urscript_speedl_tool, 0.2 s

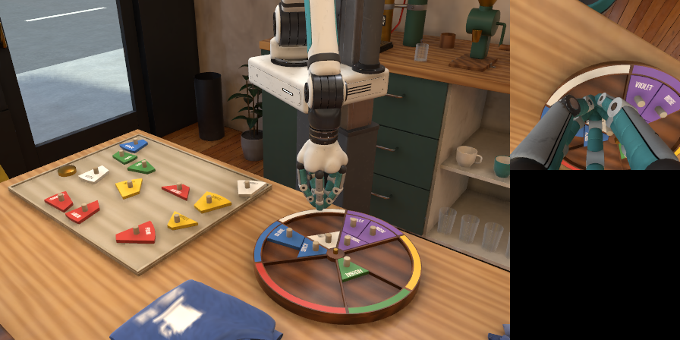R 131 560 898, 0 100 0, 37 0 -93, 4, tips 0 -9 148, 10 -3 150, 6 8 149, -5 9 152, -9 -2 148. Base. Camera 637, -1 47 88, 100 3 0

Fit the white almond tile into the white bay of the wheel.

speedl(in_tool([-0.006, -0.015, -0.010, 0.00, 0.00, 0.00]), a=5)
rq_move(255)
set_thumb([0.000, -0.050, 0.006])
set_index([0.056, -0.013, 0.009])
set_middle([0.029, 0.041, 0.010])
set_ring([-0.031, 0.046, 0.015])
set_little([-0.052, -0.013, 0.009])
set_base([0.000, 0.000, 0.00])
